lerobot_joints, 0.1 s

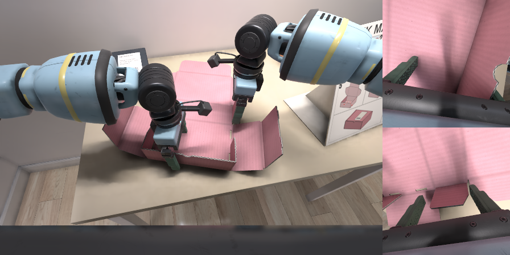R joints 113 27 -92 82 91 -87 -26, 552 -134 850, -9 2 -100, 99 -14 -9, 90. L joints 111 24 -97 105 87 -74 -18, 436 32 819, -8 -16 -98, -99 15 5, 109. Torso joints 384. Base. Head 0 56. Camera 190 0 1275, 56 0 -83, 0 -100 0
{"right_j1.pos": 113.4, "right_j2.pos": 26.6, "right_j3.pos": -92.2, "right_j4.pos": 82.4, "right_j5.pos": 90.6, "right_j6.pos": -86.9, "right_j7.pos": -26.0, "right_grip.pos": 81, "left_j1.pos": 110.9, "left_j2.pos": 24.1, "left_j3.pos": -96.8, "left_j4.pos": 104.5, "left_j5.pos": 86.6, "left_j6.pos": -73.8, "left_j7.pos": -18.2, "left_grip.pos": 99, "t1.pos": 384.2, "forward.pos": 0.0, "left.pos": 0.0, "turn_left.pos": 0.0, "pan.pos": -0.1, "tilt.pos": 55.9}

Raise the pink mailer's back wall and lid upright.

{"right_j1.pos": 113.3, "right_j2.pos": 26.2, "right_j3.pos": -92.2, "right_j4.pos": 81.4, "right_j5.pos": 90.7, "right_j6.pos": -86.9, "right_j7.pos": -26.6, "right_grip.pos": 81, "left_j1.pos": 109.1, "left_j2.pos": 23.1, "left_j3.pos": -97.3, "left_j4.pos": 100.6, "left_j5.pos": 89.1, "left_j6.pos": -74.0, "left_j7.pos": -21.5, "left_grip.pos": 100, "t1.pos": 383.5, "forward.pos": -0.1, "left.pos": 0.1, "turn_left.pos": 0.0, "pan.pos": 0.1, "tilt.pos": 56.0}
